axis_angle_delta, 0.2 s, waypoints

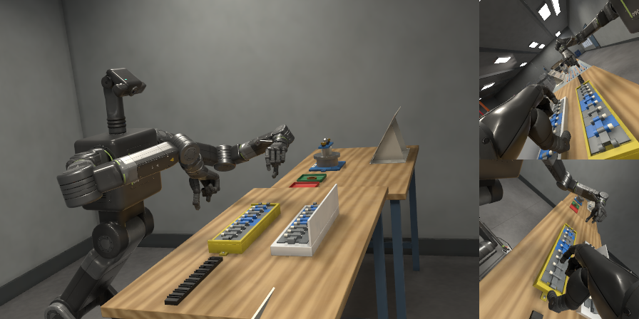R 383 -154 160, 0 2 -100, 0 100 2, 42, tips 15 8 118, 15 86 118, 6 44 74, -10 40 66, -22 39 59. L 477 242 162, 5 -54 -84, -7 83 -55, 41, tips 15 -9 117, 15 -85 118, 6 -44 74, -10 -40 66, -21 -39 59. Base. Camera 1112 -1604 580, -37 91 -18, 93 36 -11

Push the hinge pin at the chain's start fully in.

done
